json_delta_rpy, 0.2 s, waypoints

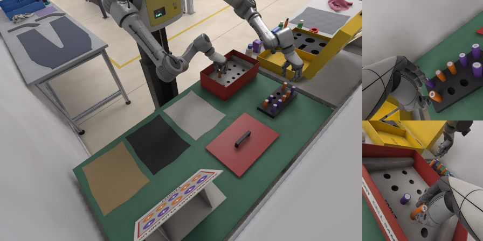R 372 184 916, 0 3 -100, 90 45 1, 12, tips 16 35 134, 26 62 136, 6 65 135, -11 47 60. L 724 376 941, -1 0 -100, -100 -1 1, 31, tips 15 -27 134, 26 -74 135, 7 -74 135, -11 -44 71. Base. Camera 1033 -598 1727, -52 33 -79, 65 76 -11

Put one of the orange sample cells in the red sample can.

{"right": {"position": {"x": 0.0, "y": -0.4, "z": 0.1}, "grip": 0.00, "thumb": {"thumb_x": -3.0, "thumb_y": 16.0, "thumb_z": -5.0}, "index": {"index_x": -1.7, "index_y": -9.6, "index_z": -3.7}, "middle": {"middle_x": 0.6, "middle_y": -8.0, "middle_z": -3.8}, "ring": {"ring_x": 0.0, "ring_y": 0.1, "ring_z": 0.0}}, "left": {"position": {"x": 0.0, "y": -0.1, "z": 0.1}, "grip": 0.29, "thumb": {"thumb_x": -0.2, "thumb_y": 0.0, "thumb_z": 0.0}, "middle": {"middle_x": 0.0, "middle_y": 0.6, "middle_z": 0.0}, "ring": {"ring_x": 0.0, "ring_y": -0.3, "ring_z": -0.7}}}
